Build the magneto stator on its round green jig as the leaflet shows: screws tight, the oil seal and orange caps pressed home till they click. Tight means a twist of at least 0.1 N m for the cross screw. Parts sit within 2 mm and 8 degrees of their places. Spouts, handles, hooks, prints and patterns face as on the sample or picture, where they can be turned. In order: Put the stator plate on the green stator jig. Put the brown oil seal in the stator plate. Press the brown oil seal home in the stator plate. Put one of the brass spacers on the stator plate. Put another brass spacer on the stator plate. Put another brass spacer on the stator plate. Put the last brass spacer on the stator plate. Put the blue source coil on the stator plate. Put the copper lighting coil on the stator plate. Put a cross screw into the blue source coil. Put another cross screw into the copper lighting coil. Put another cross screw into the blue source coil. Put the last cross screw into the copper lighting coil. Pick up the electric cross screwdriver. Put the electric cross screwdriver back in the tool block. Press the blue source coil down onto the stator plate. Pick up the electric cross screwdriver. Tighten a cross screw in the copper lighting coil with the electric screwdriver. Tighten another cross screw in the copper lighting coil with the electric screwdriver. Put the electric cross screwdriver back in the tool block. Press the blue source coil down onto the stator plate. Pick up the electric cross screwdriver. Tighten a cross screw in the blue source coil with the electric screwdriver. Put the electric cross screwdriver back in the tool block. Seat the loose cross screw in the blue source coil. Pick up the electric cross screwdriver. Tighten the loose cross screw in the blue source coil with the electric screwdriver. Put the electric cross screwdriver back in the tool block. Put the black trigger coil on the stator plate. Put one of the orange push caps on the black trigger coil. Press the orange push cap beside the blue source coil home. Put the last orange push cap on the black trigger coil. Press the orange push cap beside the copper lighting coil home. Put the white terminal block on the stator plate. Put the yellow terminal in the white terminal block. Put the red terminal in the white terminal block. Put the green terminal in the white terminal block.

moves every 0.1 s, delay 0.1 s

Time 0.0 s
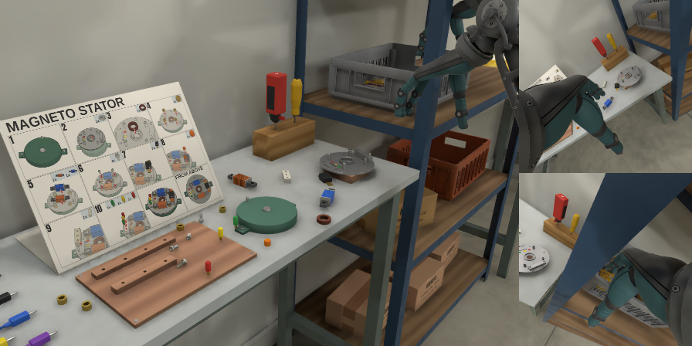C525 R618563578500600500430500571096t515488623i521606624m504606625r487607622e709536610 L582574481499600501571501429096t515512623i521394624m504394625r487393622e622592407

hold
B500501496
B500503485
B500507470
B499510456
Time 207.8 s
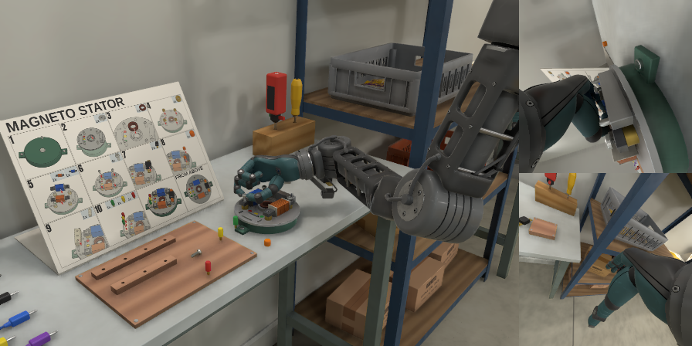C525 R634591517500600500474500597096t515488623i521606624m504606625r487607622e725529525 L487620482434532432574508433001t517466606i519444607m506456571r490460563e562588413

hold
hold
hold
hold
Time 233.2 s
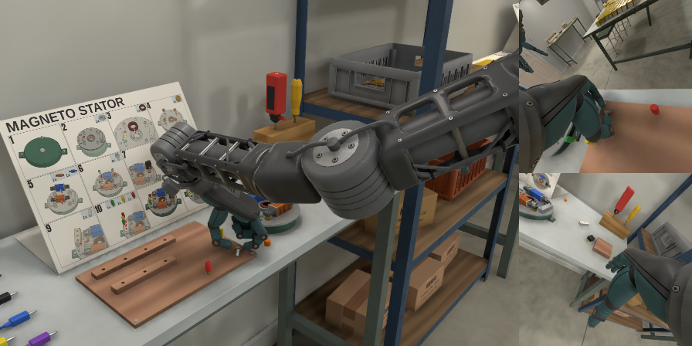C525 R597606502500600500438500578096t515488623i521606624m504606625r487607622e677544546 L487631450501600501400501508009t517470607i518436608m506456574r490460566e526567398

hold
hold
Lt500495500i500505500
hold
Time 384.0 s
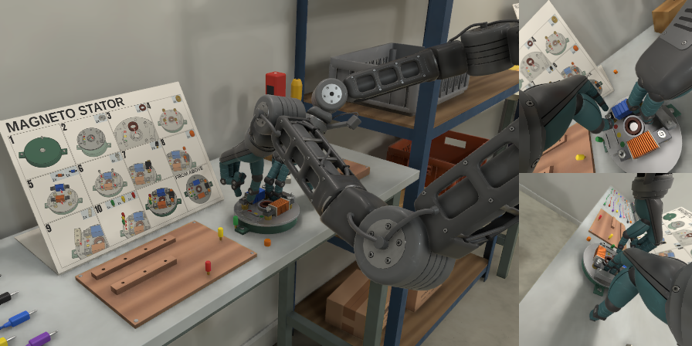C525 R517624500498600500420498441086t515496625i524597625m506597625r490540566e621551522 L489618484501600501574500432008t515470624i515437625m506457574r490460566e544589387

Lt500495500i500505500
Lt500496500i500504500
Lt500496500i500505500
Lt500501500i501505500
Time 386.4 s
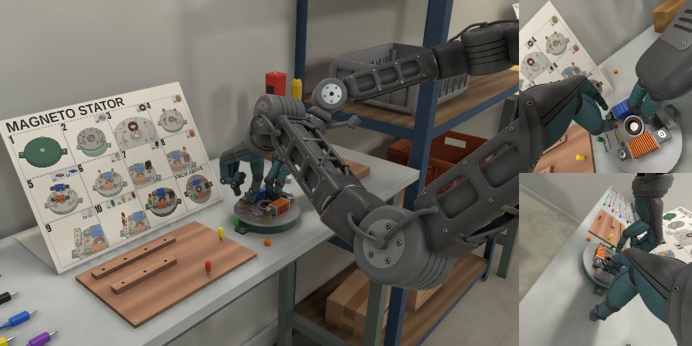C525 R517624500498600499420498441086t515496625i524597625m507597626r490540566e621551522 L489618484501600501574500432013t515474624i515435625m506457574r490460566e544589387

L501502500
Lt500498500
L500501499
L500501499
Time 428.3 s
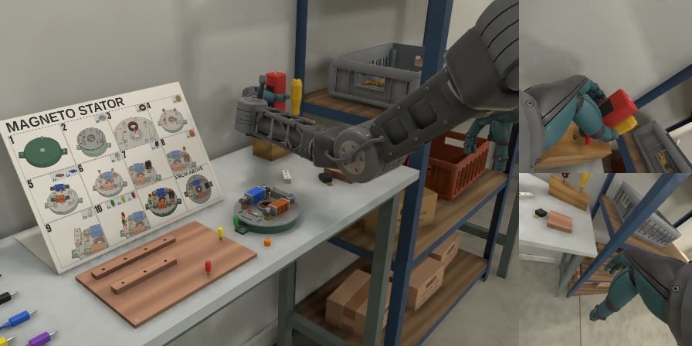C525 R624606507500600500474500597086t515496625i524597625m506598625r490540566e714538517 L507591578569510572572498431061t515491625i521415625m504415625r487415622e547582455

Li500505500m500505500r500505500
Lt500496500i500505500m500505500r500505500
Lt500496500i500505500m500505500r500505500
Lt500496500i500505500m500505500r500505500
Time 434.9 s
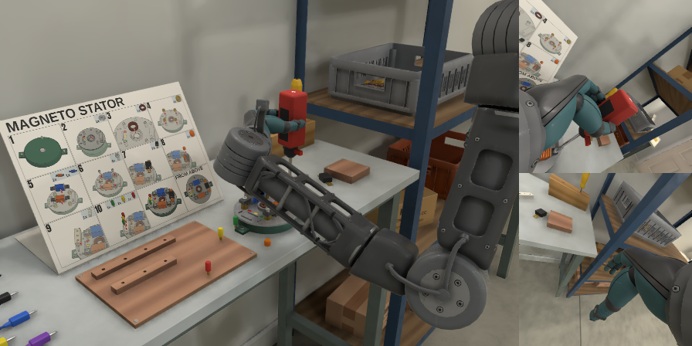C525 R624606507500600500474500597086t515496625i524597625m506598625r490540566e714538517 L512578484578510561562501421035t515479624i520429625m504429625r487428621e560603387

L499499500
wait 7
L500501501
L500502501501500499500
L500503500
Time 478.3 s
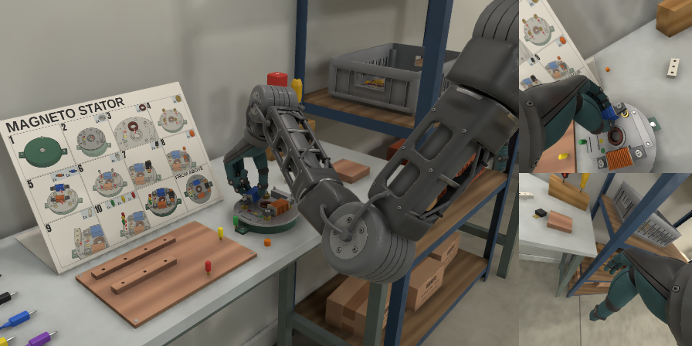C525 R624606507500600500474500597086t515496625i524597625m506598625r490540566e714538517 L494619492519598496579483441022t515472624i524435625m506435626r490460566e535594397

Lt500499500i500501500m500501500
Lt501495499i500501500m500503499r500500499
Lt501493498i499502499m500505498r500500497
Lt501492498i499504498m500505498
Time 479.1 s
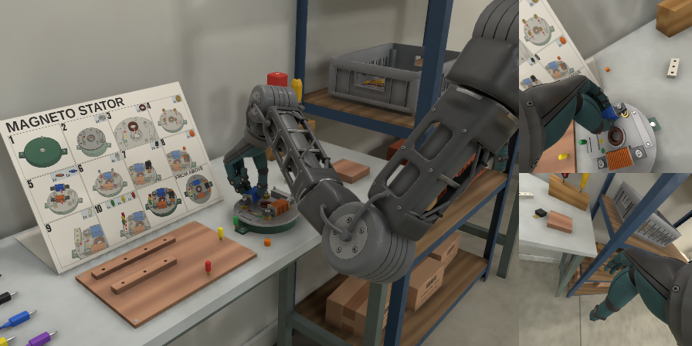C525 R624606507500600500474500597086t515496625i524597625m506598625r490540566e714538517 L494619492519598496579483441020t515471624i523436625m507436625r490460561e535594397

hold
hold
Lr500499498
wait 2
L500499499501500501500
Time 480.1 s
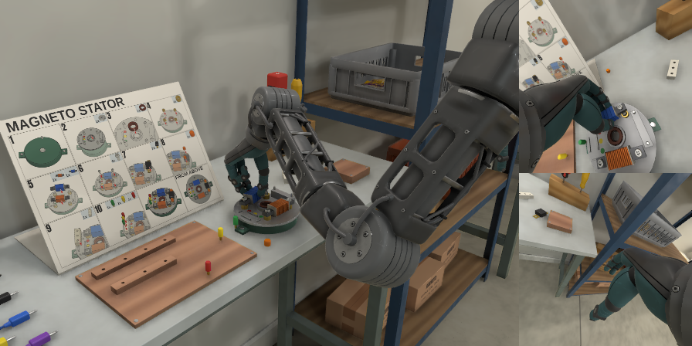C525 R624606507500600500474500597086t515496625i524597625m506598625r490540566e714538517 L494619491516599501579487440020t515471624i524436625m507436625r490459557e537595394

L501498499506500502500
L500497498506500502500
L500497498506500502500
L500498498506500501500
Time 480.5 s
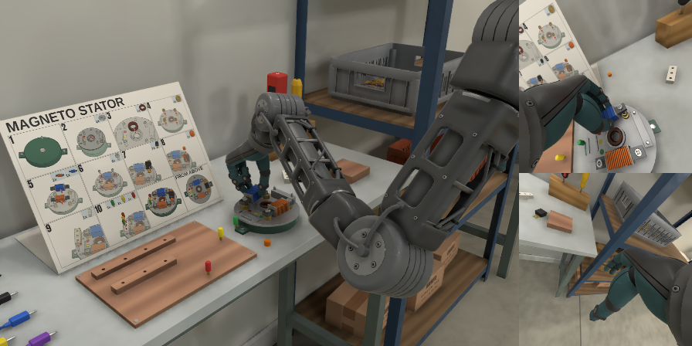C525 R624606507500600500474500597086t515496625i524597625m506598625r490540566e714538517 L494618491513599510580495440020t515471624i524436625m507436625r490459557e540596390

L500498498505500501500
hold
hold
hold
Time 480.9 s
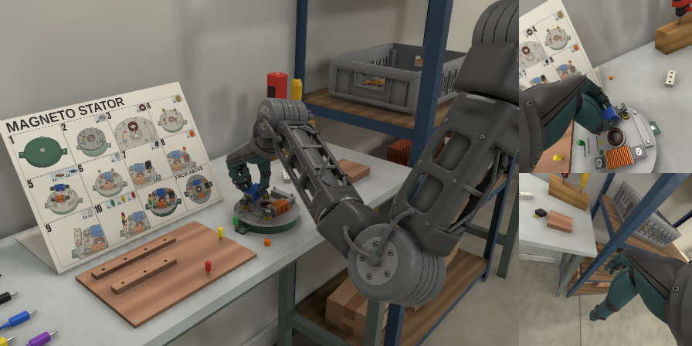C525 R624606507500600500474500597086t515496625i524597625m506598625r490540566e714538517 L494618491512598515580500439020t515471624i524436625m507436625r490459557e542597388

hold
hold
L500499500500502500500
L500499500499503500500
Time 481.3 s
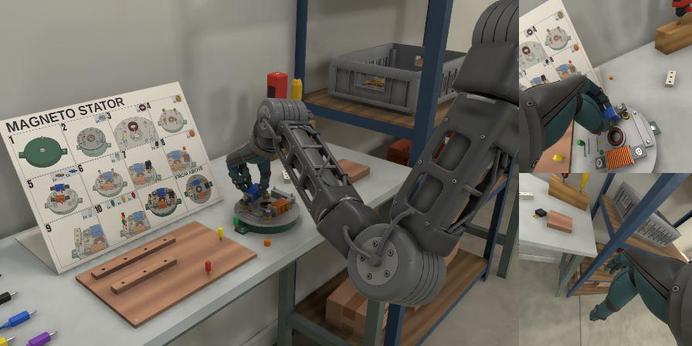C525 R624606507500600500474500597086t515496625i524597625m506598625r490540566e714538517 L494618491512598515579500439020t515471624i524436625m507436625r490459557e542596388

L500500500499504500500
L501500500500504500500
L501499500500505500500
L501499499500505500500
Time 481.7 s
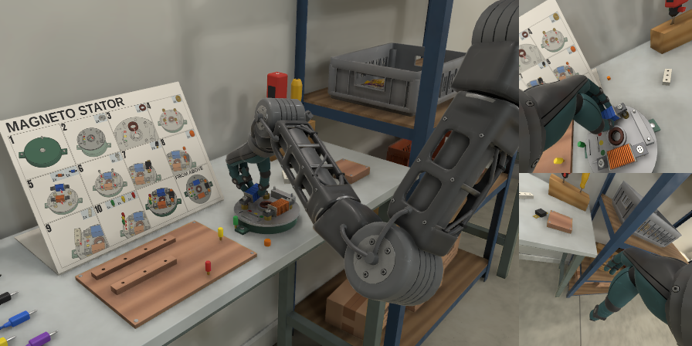C525 R624606507500600500474500597086t515496625i524597625m506598625r490540566e714538517 L494618491513598514576499435020t515471624i524436625m507436625r490459557e540596387

L500499500500504500500
L500500500500503500500
hold
hold
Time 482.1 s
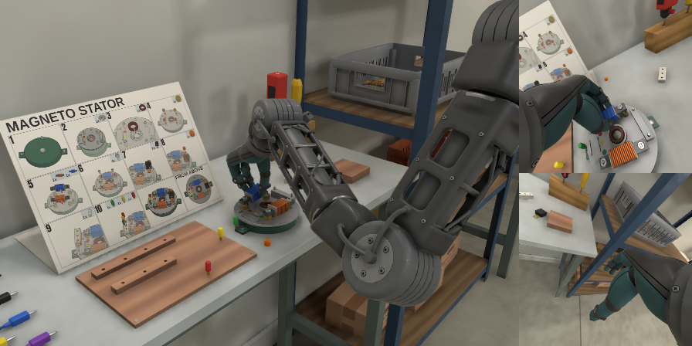C525 R624606507500600500474500597086t515496625i524597625m506598625r490540566e714538517 L495617490514598513572499430020t515471624i524436625m507436625r490459557e540595386

hold
hold
hold
L500499500499500501500
L501499500
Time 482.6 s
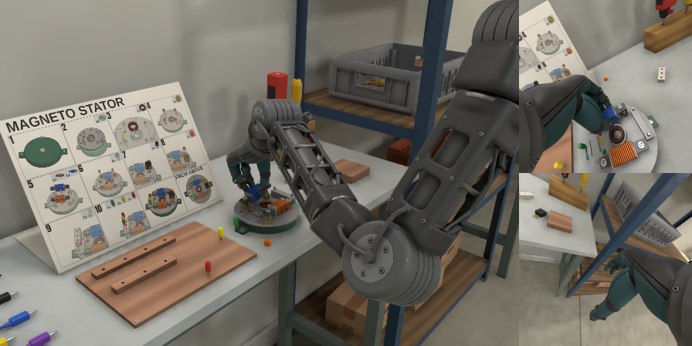C525 R624606507500600500474500597086t515496625i524597625m506598625r490540566e714538517 L495618490513598513572499430020t515471624i524436625m507436625r490459557e540595386

L501499500499501501500
hold
hold
hold
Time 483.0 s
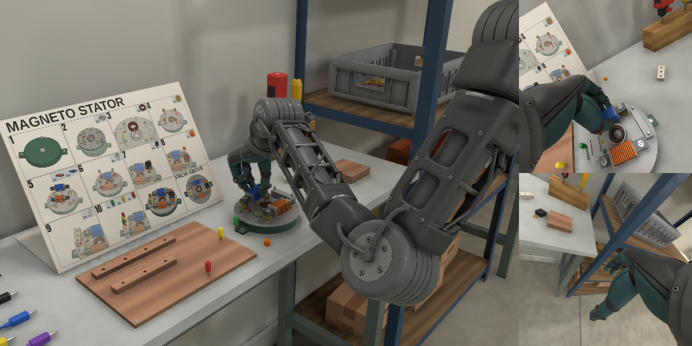C525 R624606507500600500474500597086t515496625i524597625m506598625r490540566e714538517 L495617490512599511571499430020t515471624i524436625m507436625r490459557e539595386

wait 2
L499499500500500501500
hold
L500499500499500501500
L501500501498499502500
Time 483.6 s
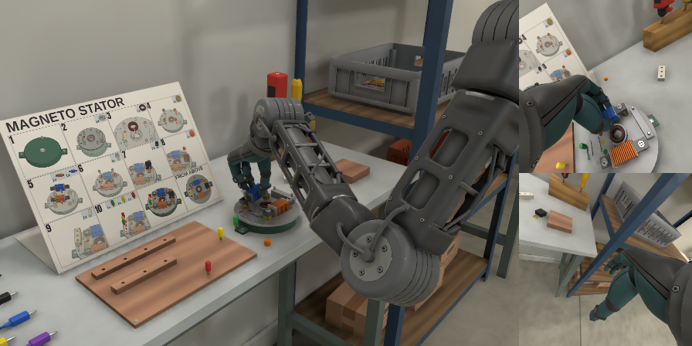C525 R624606507500600500474500597086t515496625i524597625m506598625r490540566e714538517 L495617490511599511571500430020t515471624i524436625m507436625r490459557e539595386

hold
L501500501499500502500
L500500500498501502500
L500500500
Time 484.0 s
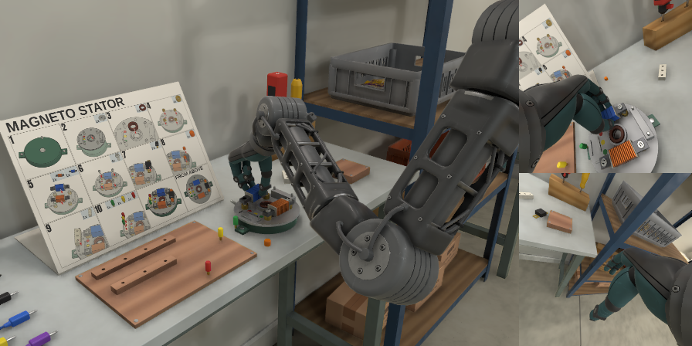C525 R624606507500600500474500597086t515496625i524597625m506598625r490540566e714538517 L495618490508599509572500430020t515471624i524436625m507436625r490459557e539594387

hold
hold
hold
Lm499504500r500499500
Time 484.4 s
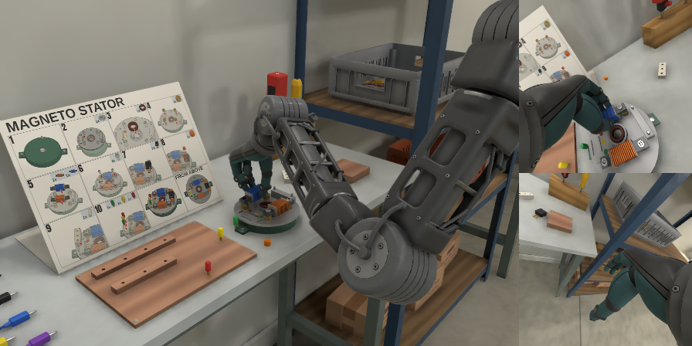C525 R624606507500600500474500597086t515496625i524597625m506598625r490540566e714538517 L495618490508599508571500430020t515471624i524436625m507436625r490459557e538594387

hold
hold
hold
L500500500499499501500
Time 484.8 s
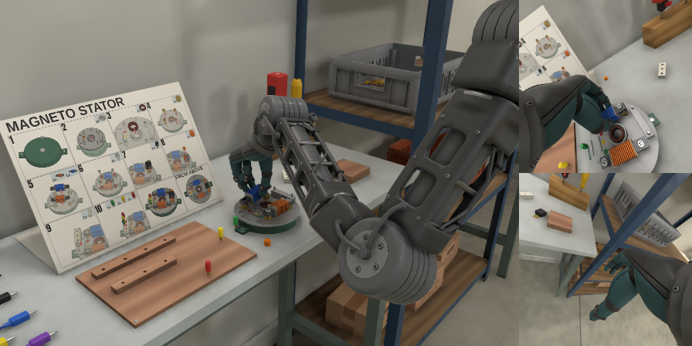C525 R624606507500600500474500597086t515496625i524597625m506598625r490540566e714538517 L495618490508599508571500430020t515471624i524436625m506436626r490458557e538594387

hold
L501500501499500502500
L501500501498500502500
hold
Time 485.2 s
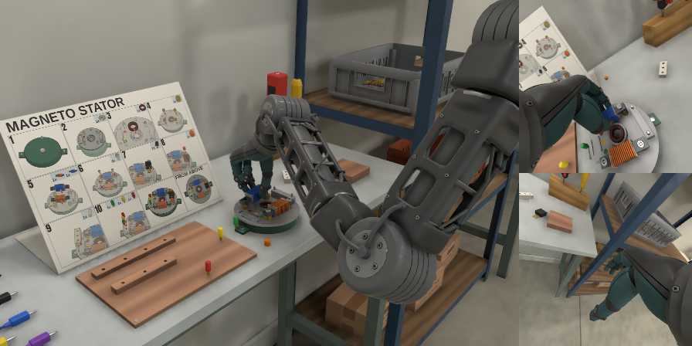C525 R624606507500600500474500597086t515496625i524597625m506598625r490540566e714538517 L495618491505600506572500430020t515471624i524436625m506436627r490458557e538594388

L500500501499499501500
L500500501499499502500
hold
L500499501499500501500
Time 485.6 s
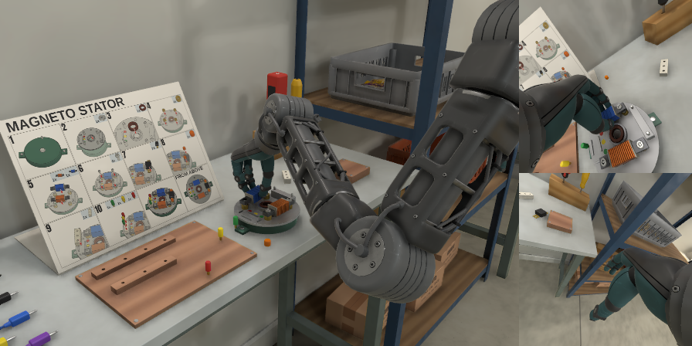C525 R624606507500600500474500597086t515496625i524597625m506598625r490540566e714538517 L495618491504600504573500431020t515471624i524436625m506436627r490458557e538594388

hold
L500500500
hold
hold
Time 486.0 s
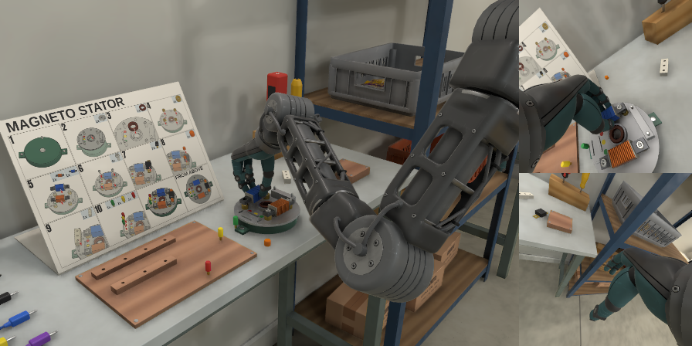C525 R624606507500600500474500597086t515496625i524597625m506598625r490540566e714538517 L495618491503600504572500431020t515471624i524436625m506436627r490458557e538594388

hold
L500499500500500501500
L501499500500500503500m500504498
L501500500499500503500
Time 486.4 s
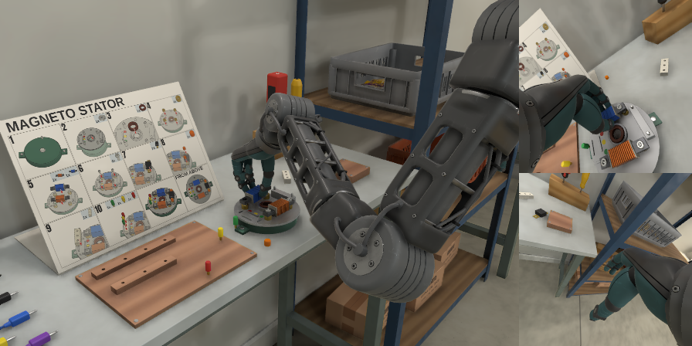C525 R624606507500600500474500597086t515496625i524597625m506598625r490540566e714538517 L495618491501600504572502431020t515471624i524436625m506436626r490458557e538594388

L501501500498500502500
L500500501498500502500
L500500501498500502500
L500500500498500502500
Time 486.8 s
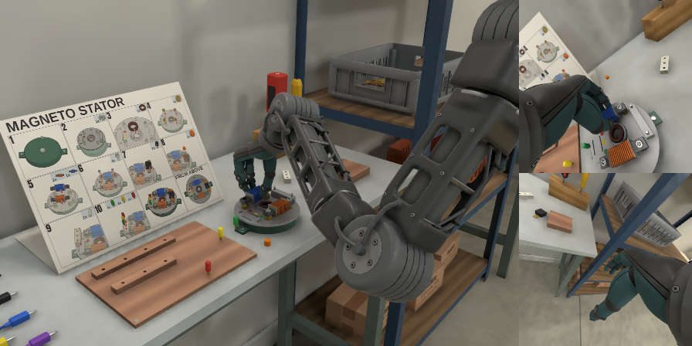C525 R624606507500600500474500597086t515496625i524597625m506598625r490540566e714538517 L495618491498600501572502431020t515471624i524436625m506436626r490458557e538594389

L500500500
L500500501499500501500
hold
L500499500
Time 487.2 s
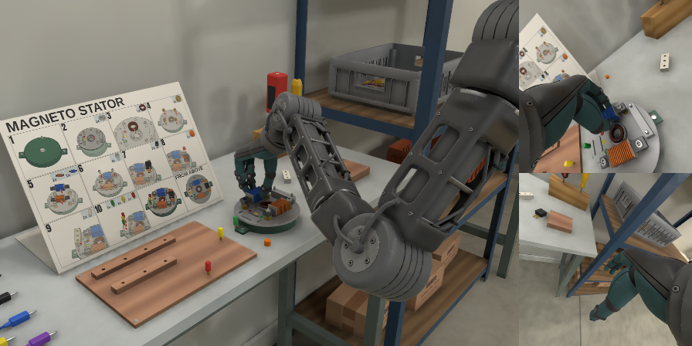C525 R624606507500600500474500597086t515496625i524597625m506598625r490540566e714538517 L495619491496600499572502431020t515471624i524436625m506436626r490458557e537594389

hold
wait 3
L501499501
hold
hold
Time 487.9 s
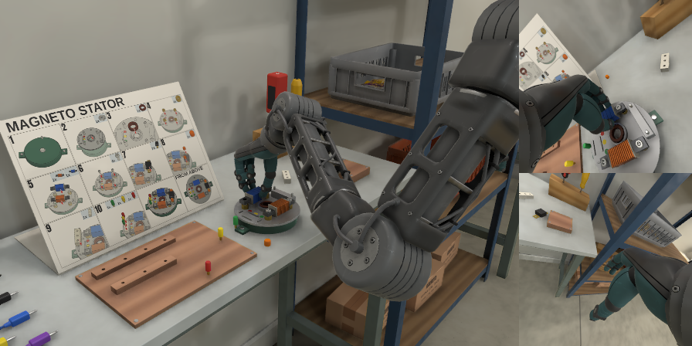C525 R624606507500600500474500597086t515496625i524597625m506598625r490540566e714538517 L495619491496600499572502431020t515471624i524436625m506436626r490458557e537594389

hold
hold
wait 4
Lt501489497i499506498m500507497
L500500500t501484495i498509497m500510495
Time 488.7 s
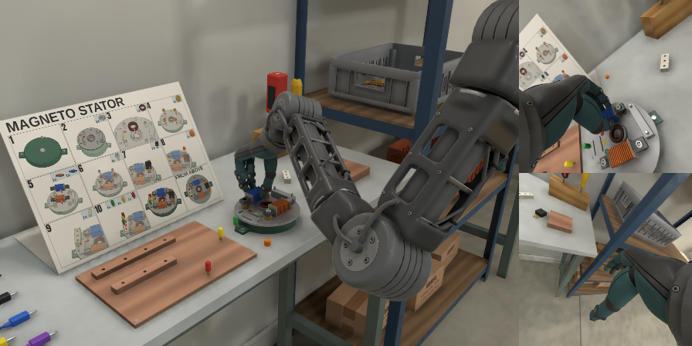C525 R624606507500600500474500597086t515496625i524597625m506598625r490540566e714538517 L495619491496600499572502431020t515471624i524436625m506436626r490458557e537594389

L500499499501500499500r500499499
Lt502484495
L500499499501500499500
L499499500501500499500
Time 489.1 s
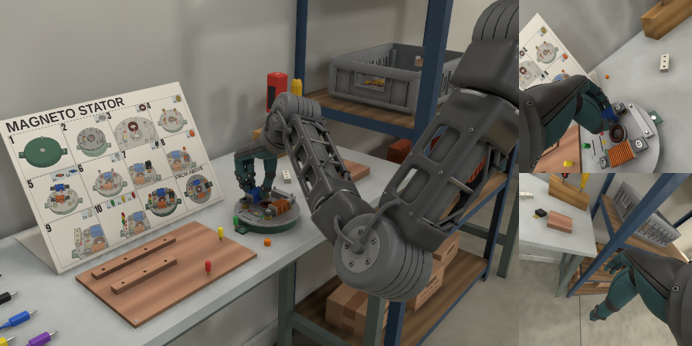C525 R624606507500600500474500597086t515496625i524597625m506598625r490540566e714538517 L495619491498600500572502431019t515470624i523436625m506437625r490457556e537594389

L499498500501500499500
L500498499501500499500
hold
L500499500
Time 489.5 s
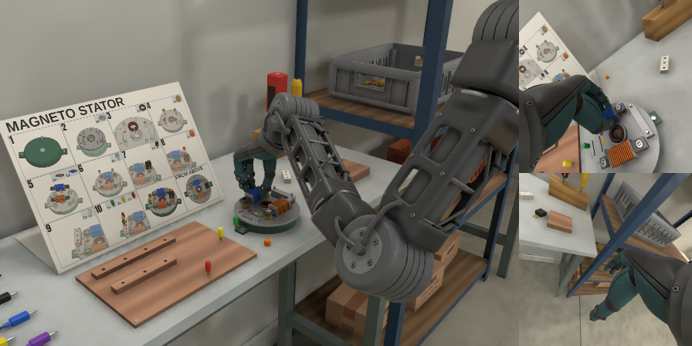C525 R624606507500600500474500597086t515496625i524597625m506598625r490540566e714538517 L495618491499600502572502431019t515471624i523436625m506437625r490457556e538594388

hold
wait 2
L499498500500497498500
L498498501499495496500
L497498502498495496500
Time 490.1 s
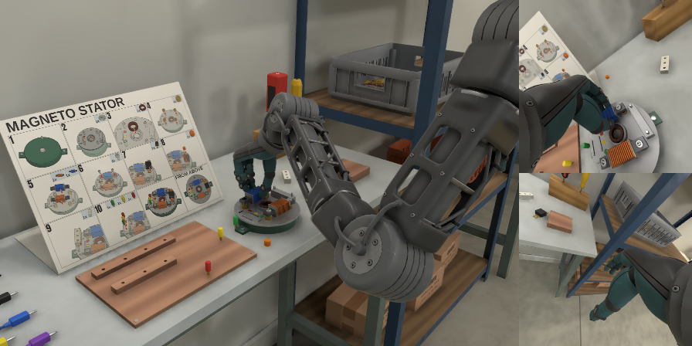C525 R624606507500600500474500597086t515496625i524597625m506598625r490540566e714538517 L495618491501600501574500433019t515471624i523437625m507437625r490457556e538595390

L497498501497497497500
L499498499500501501500
L501498497504506505500
L503499496507509507500
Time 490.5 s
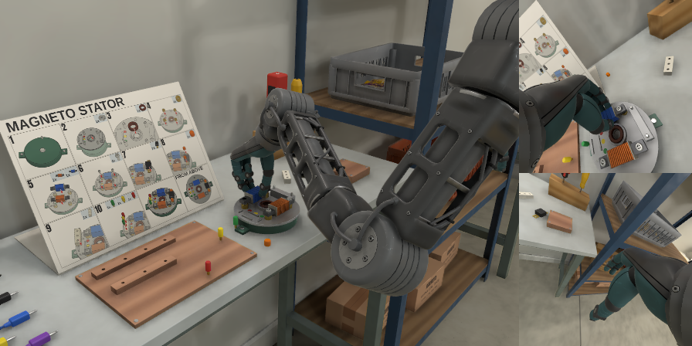C525 R624606507500600500474500597086t515496625i524597625m506598625r490540566e714538517 L495618491502600500575499434019t515471624i523437625m507437625r490457556e538594389

L504499496506509506500
L502499498502504502500
L501500500499499499500t499484496m499509497r500500499
L500500502497496497500
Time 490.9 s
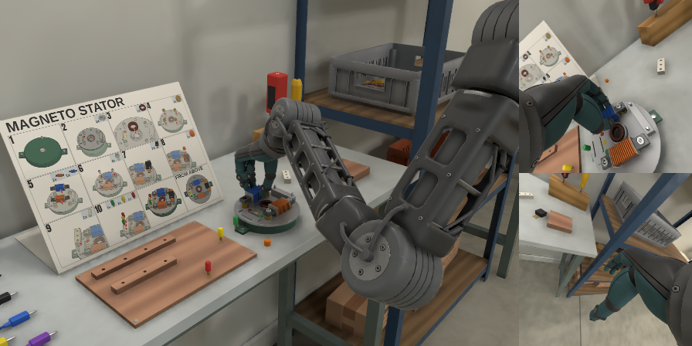C525 R624606507500600500474500597086t515496625i524597625m506598625r490540566e714538517 L495618490496600506569507428019t516470624i523436625m507436625r490457556e539594385

L500500503497495496500
L498499503497494496500
L497499501497494497500
L497499501497495497500
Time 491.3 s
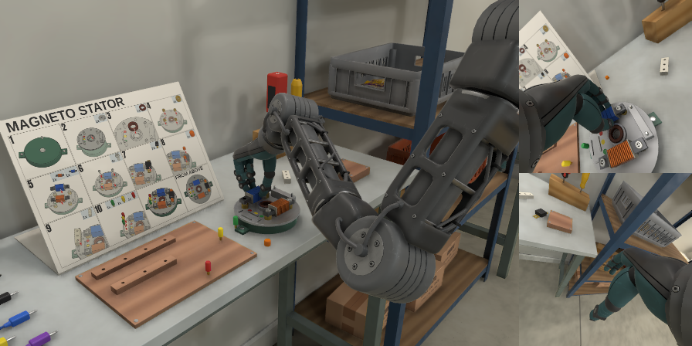C525 R624606507500600500474500597086t515496625i524597625m506598625r490540566e714539517 L495618491501600501574500433019t514471624i523437625m506436626r490457556e538595390

L497498501497497497500
L498498499501502501500
L500498496504507505500
L503498495506509507500t503482494i500507498
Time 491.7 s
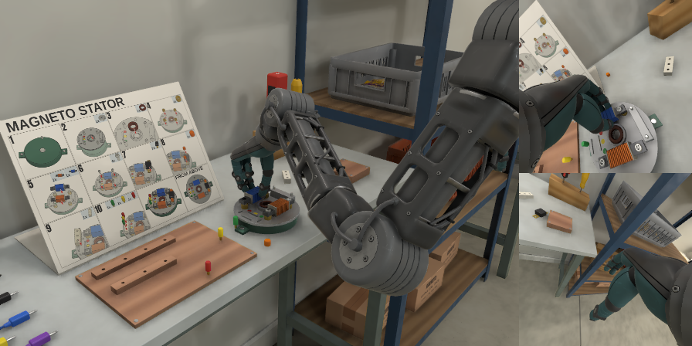C525 R624606507500600500474500597086t515496625i524597625m506598625r490540566e714538517 L495618491502600501575499434019t514471625i523437625m506437626r490457556e538595389

L503499496506509506500
L502500498503504503500t501484495
L501500500499499499500
L500499502497496497500t499486496i499511497m500511496
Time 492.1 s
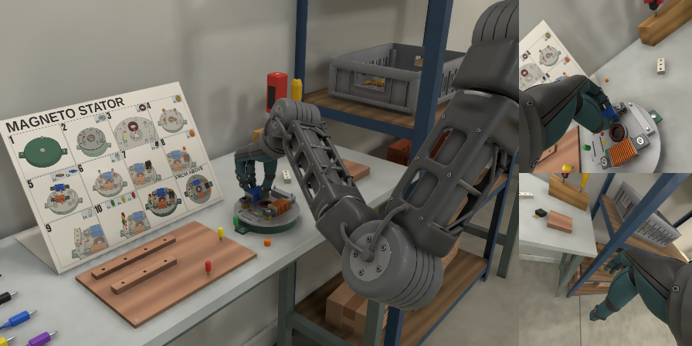C525 R624606507500600500474500597086t515496625i524597625m506598625r490540566e714538517 L495618490496600506569507428019t516469624i524435626m506436626r490457556e539594385

L500499503497496497500
L500499502498497498500
L499500500
Lt501483495i498508498m499509496
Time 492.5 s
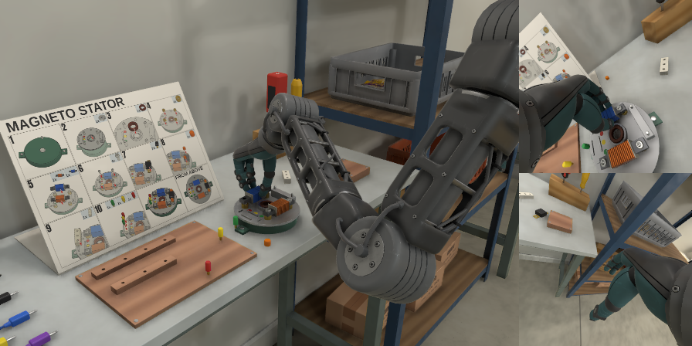C525 R624606507500600500474500597086t515496625i524597625m506598625r490540566e714538517 L495618491500600502573502431019t515471624i524437625m507437626r490457556e538595388

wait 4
Lt502474490i498513495m499514493r500500501
Lt504464484i498519493m499519490
Lt504463483m499520490
Lt504463482i497520492
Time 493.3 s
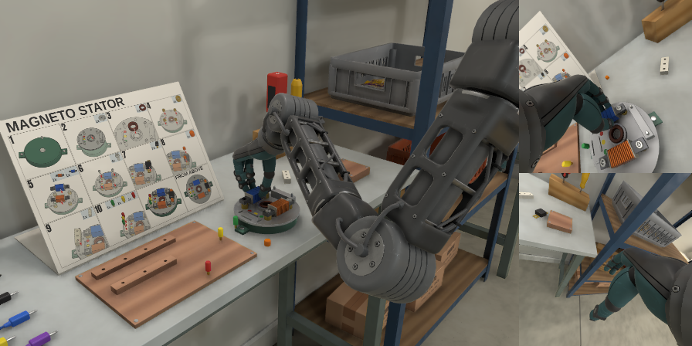C525 R624606507500600500474500597086t515496625i524597625m506598625r490540566e714538517 L495618491500600503573502431018t515470624i524437625m505437626r490457556e538595388

L499499499502500498500r500500499
L498499498504500497500m501521489
L498499498504500496500
L498499498504500496500
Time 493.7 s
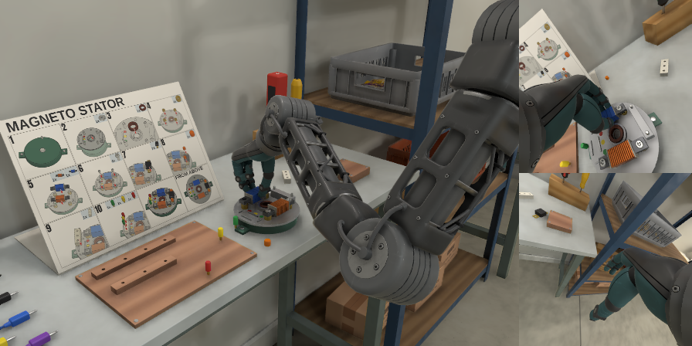C525 R624606507500600500474500597086t515496625i524597625m506598625r490540566e714538517 L495618491504600507573502431017t515470624i523437625m512437625r490457556e539595387

L499500499503500497500
L500500499502500498500
hold
hold
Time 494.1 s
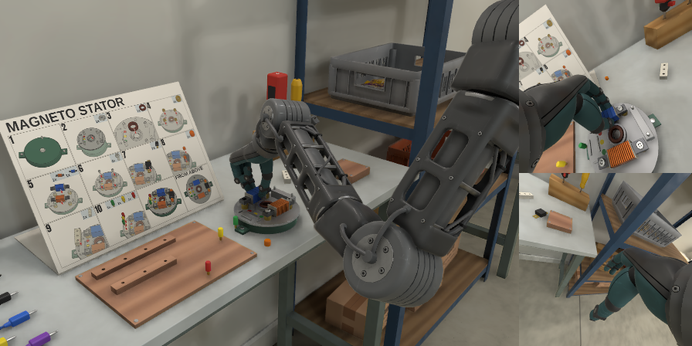C525 R624606507500600500474500597086t515496625i524597625m506598625r490540566e714538517 L495618491507599510573502432017t515470624i523437625m511437625r490457555e540595387

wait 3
Lt502480494i499510497m496511496
L499500499t501500500i501500500m500501500
Lt500502500i500498500m501498500
L500500499t500504500i499496500m502496500
Lt499505499i499494499m500493499r500501502
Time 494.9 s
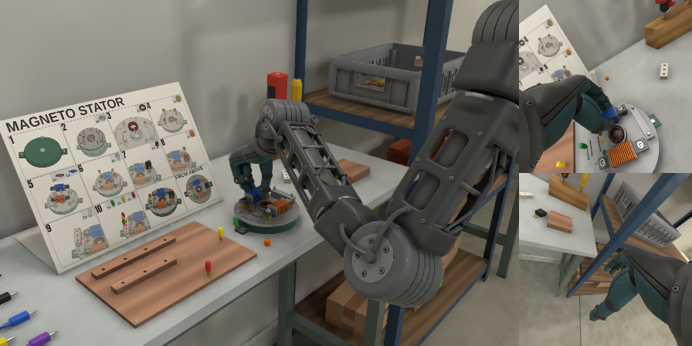C525 R624606507500600500474500597086t515496625i524597625m506598625r490540566e714538517 L495618490507599510573502431022t516473624i524435626m511435626r490457555e540595386

Lt499504500m498494500r500502506
Lt499502500i500498500m498497500r500502508
Lm497500500r500502506
Lt500499500r500501504
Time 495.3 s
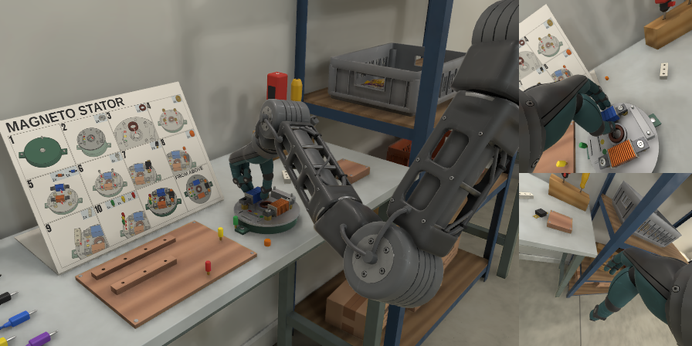C525 R624606507500600500474500597086t515496625i524597625m506598625r490540566e714538517 L495618490507599510573502431032t515477624i524430625m509430625r490459562e540595386

Lm498501500r500500503
hold
hold
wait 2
L500493500498500501500
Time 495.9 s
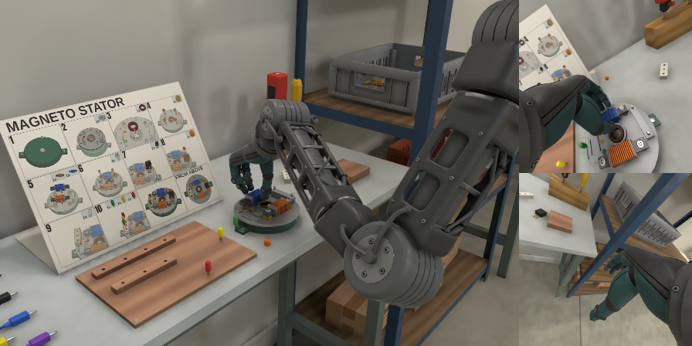C525 R624606507500600500474500597086t515496625i524597625m506598625r490540566e714538517 L495619490507599510573502431030t515476624i524431625m507431625r490459566e540595386

L500487500497500502500
L497485498496500504500
L494488495495500504500
L492492492495500503500
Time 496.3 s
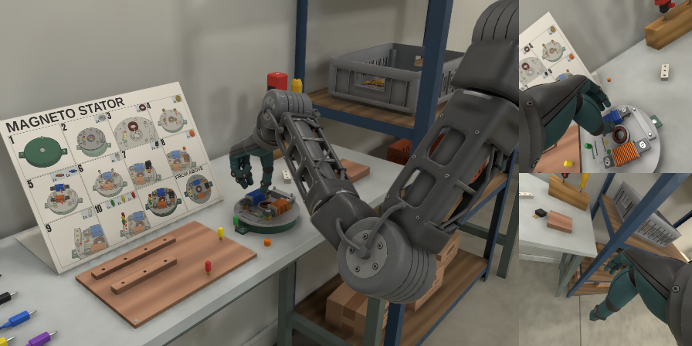C525 R624606507500600500474500597086t515496625i524597625m506598625r490540566e714538517 L494614489503600505573501431030t515476624i524431625m507431625r490459566e537594388

L491496491496500503500
L495499494
hold
L500500500
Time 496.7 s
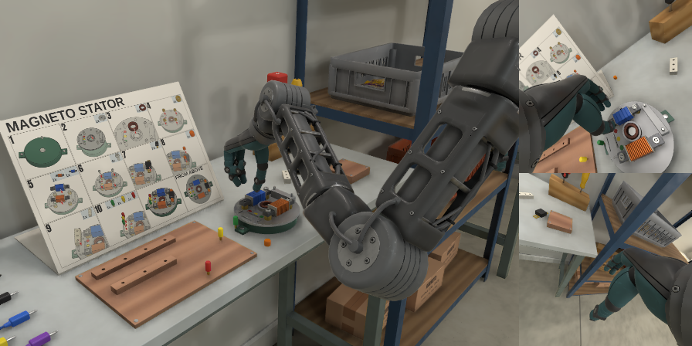C525 R624606507500600500474500597086t515496625i524597625m506598625r490540566e714538517 L491612487500600501573501431030t515476624i524431625m507431625r490459566e535592387

hold
L500500500499500500500
L500500500
hold
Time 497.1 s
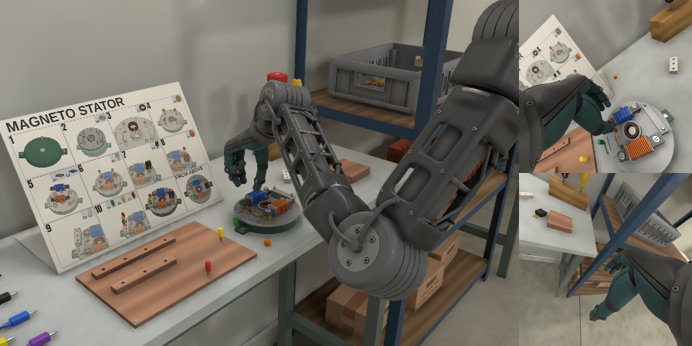C525 R624606507500600500474500597086t515496625i524597625m506598625r490540566e714538517 L491612487500600500573500431030t515476624i524431625m507431625r490459566e535592387

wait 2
Lt500501500i500498500
Lt500508502i500489502m500494501r500501505
Lt500521502i499477502m499482502r499499525
Lt500530500i498470499m498471501r497473550
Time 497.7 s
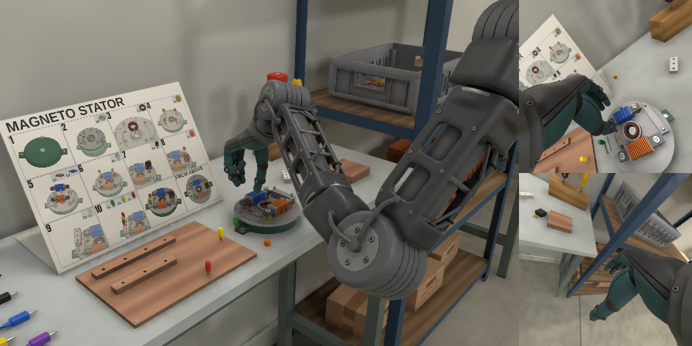C525 R624606507500600500474500597086t515496625i524597625m506598625r490540566e714538517 L491612487500600500573500431049t515485626i524419628m506424627r490461575e535592387

Lt500527497i497478497m498474500r497446549
Li498486497m498481498r498437527
Lt500507498m499490498r500463506
Lr501483498
